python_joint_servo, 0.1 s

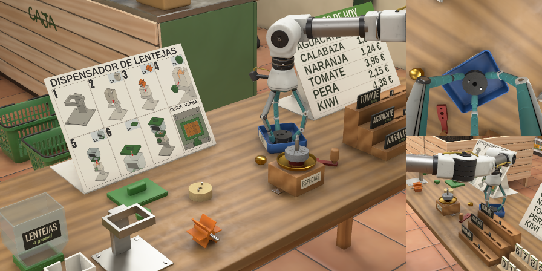R joints 87 36 -89 58 -94 84 -62, 692 -237 23, 0 0 -100, -10 -99 0, 56, tips 0 -33 198, 30 18 199, -30 19 199. Torso joints 294. Camera -355 1088 818, 65 -63 -43, -71 -71 -3
arm.servo_j([1.522, 0.620, -1.556, 1.007, -1.635, 1.460, -1.075])
arm.gripper.move(0.056)
arm.move_thumb(0.000, -0.033, 0.198)
arm.move_index(0.030, 0.018, 0.199)
arm.move_middle(-0.030, 0.019, 0.199)
torso.move(0.294)

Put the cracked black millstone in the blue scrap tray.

arm.servo_j([1.568, 0.630, -1.583, 1.029, -1.603, 1.477, -1.064])
arm.gripper.move(0.060)
arm.move_thumb(0.000, -0.036, 0.198)
arm.move_index(0.032, 0.019, 0.199)
arm.move_middle(-0.032, 0.020, 0.199)
torso.move(0.292)
